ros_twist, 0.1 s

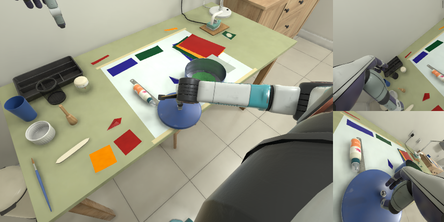R 416 -380 57, 0 0 -100, 76 -65 0, 34, tips 15 23 122, 21 72 123, 4 72 123, -12 71 119, -28 73 107. L 548 -97 470, 0 0 -100, -100 0 0, 93, tips 15 10 122, 21 -103 119, 4 -105 123, -13 -106 119, -28 -102 98. Camera 93 -46 639, 45 -37 -81, -63 -78 0

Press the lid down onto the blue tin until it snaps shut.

right_twist: {linear: {x: 0.006, y: 0.006, z: -0.067}, angular: {x: 0.00, y: 0.00, z: 0.00}}
right_gripper: {position: 0.029}
right_thumb: {thumb_x: 0.000, thumb_y: -0.083, thumb_z: 0.018}
right_index: {index_x: 0.000, index_y: 0.021, index_z: 0.003}
right_middle: {middle_x: 0.000, middle_y: 0.000, middle_z: 0.000}
right_ring: {ring_x: 0.000, ring_y: 0.000, ring_z: 0.000}
right_little: {little_x: 0.000, little_y: 0.000, little_z: 0.000}
left_twist: {linear: {x: 0.000, y: 0.001, z: 0.000}, angular: {x: 0.00, y: 0.00, z: 0.00}}
left_gripper: {position: 0.093}
left_thumb: {thumb_x: 0.000, thumb_y: 0.000, thumb_z: 0.000}
left_index: {index_x: 0.000, index_y: 0.000, index_z: 0.000}
left_middle: {middle_x: 0.000, middle_y: 0.000, middle_z: 0.000}
left_ring: {ring_x: 0.000, ring_y: 0.000, ring_z: 0.000}
left_little: {little_x: 0.000, little_y: 0.000, little_z: 0.000}
